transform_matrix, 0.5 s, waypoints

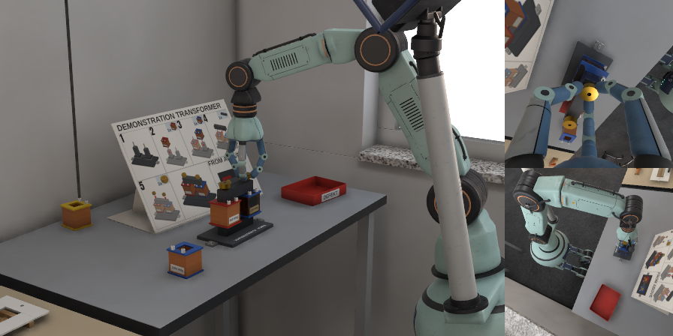R 494 39 146, 0 0 -100, -99 15 0, 23, tips 0 -19 146, 17 11 147, -17 9 146. Base. Camera -474 1721 717, 47 -84 -28, -87 -49 -1
matrix: -0.154 -0.988 0.000 0.494 -0.988 0.154 0.002 0.039 -0.002 0.001 -1.000 0.146; gripper: 0.023; thumb: 0.000 -0.019 0.146; index: 0.017 0.011 0.147; middle: -0.017 0.009 0.146
base: 0.000 0.000 0.000

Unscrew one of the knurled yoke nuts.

matrix: -0.872 -0.490 0.002 0.495 -0.490 0.872 0.001 0.039 -0.002 0.000 -1.000 0.146; gripper: 0.037; thumb: 0.000 -0.026 0.146; index: 0.023 0.013 0.147; middle: -0.022 0.012 0.146
